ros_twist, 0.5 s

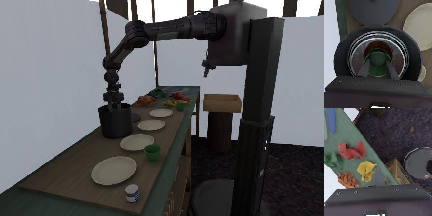R 438 -297 1065, 31 0 -95, -95 -1 -31, 0. L 486 509 938, 1 1 -100, -83 -56 -1, 44. Base. Camera -447 923 1266, 73 -61 -30, -65 -76 -4

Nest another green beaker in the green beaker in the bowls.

right_twist: {linear: {x: 0.000, y: 0.000, z: 0.000}, angular: {x: 0.00, y: 0.00, z: 0.00}}
right_gripper: {position: 0.000}
left_twist: {linear: {x: 0.000, y: 0.000, z: -0.054}, angular: {x: 0.00, y: 0.00, z: 0.00}}
left_gripper: {position: 0.047}
cmd_vel: {linear: {x: 0.000, y: 0.000}, angular: {z: 0.000}}
